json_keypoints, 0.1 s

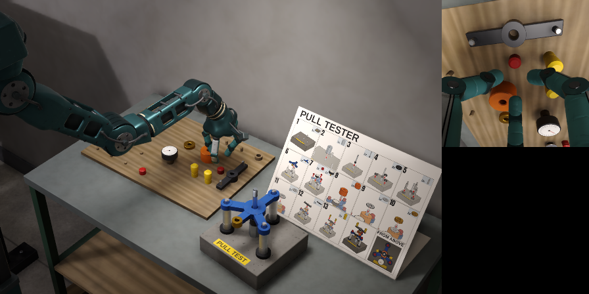R 635 -126 83, 2 9 -100, -79 61 3, 35, tips 0 -26 153, 22 13 153, -22 13 153. Base. Camera -565 -1063 1271, 63 49 -61, 61 -80 -1
{"arm": {"points": [632.1, -136.2, 202.1, 656.7, -142.6, 81.6, 613.1, -109.3, 83.5], "thumb": [0.0, -25.9, 152.8], "index": [22.1, 12.8, 152.8], "middle": [-22.3, 12.9, 152.8]}, "base": [0.0, 0.0, 0.000]}

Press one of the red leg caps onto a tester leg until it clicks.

{"arm": {"points": [633.9, -132.2, 194.4, 657.4, -145.7, 74.3, 610.8, -116.7, 74.5], "thumb": [0.0, -25.8, 152.9], "index": [22.4, 12.9, 152.9], "middle": [-21.8, 13.0, 153.0]}, "base": [0.0, 0.0, -0.001]}
